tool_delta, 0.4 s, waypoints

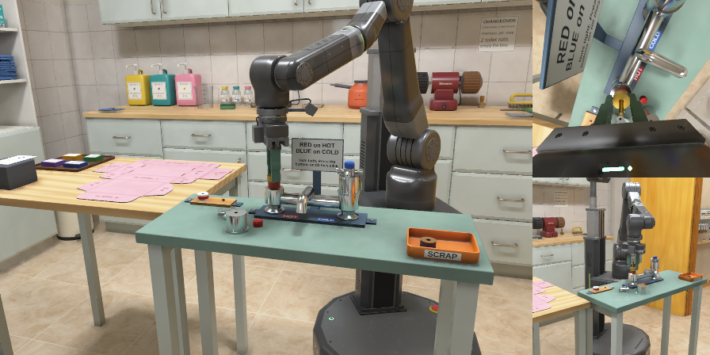R 11 257 939, 0 100 0, 19 0 -98, 29. Camera 1175, -1 27 96, 100 3 0

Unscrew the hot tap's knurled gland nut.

R499500500500500465512
